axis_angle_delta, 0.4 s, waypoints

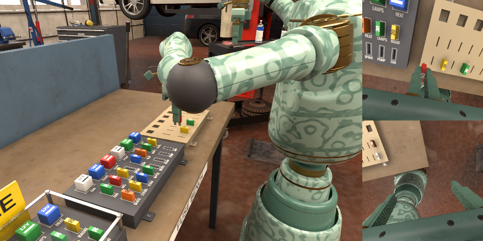R 331 -241 300, 0 0 -100, 0 -100 0, 110. L 431 206 112, 0 -1 -100, 0 -100 1, 8. Base. Camera 172 838 427, 33 -84 -43, -93 -36 -1

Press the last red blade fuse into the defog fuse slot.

right position: 0.0 0.0 0.0; rotation: -0.80 -0.60 -0.05 0.1
left position: 0.0 13.9 -0.5; rotation: 0.98 0.20 0.08 0.4; gripper: 0.0
base: 0.0 0.0 0.0
